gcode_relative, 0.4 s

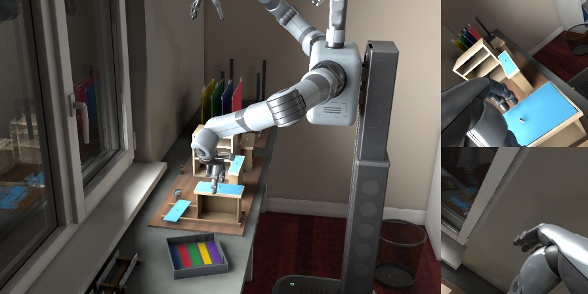R 553 -248 648, 0 0 -100, 100 0 0, 96, tips 17 -13 122, 29 106 123, 6 107 125, -18 107 121. L 420 241 146, -1 -1 -100, 1 100 -1, 73, tips 16 -2 124, 28 -92 125, 6 -91 125, -13 -40 67. Base. Camera 99 1905 967, 17 -91 -37, -98 -18 1

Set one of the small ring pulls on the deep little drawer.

T2 G91 G1 X0.5 Y4.1 Z-0.3 A0.2 B0.1 C0.0 S72.8
